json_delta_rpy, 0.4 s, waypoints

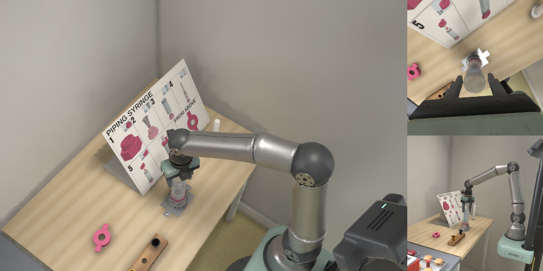R 459 39 164, 0 0 -100, -49 -87 0, 58. Camera 147 532 1300, 25 -50 -83, -83 -56 8

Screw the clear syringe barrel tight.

{"arm": {"position": {"x": 0.0, "y": -0.2, "z": 0.0}, "rotation": {"roll": 0.0, "pitch": 0.0, "yaw": -0.1}, "grip": 0.37}}
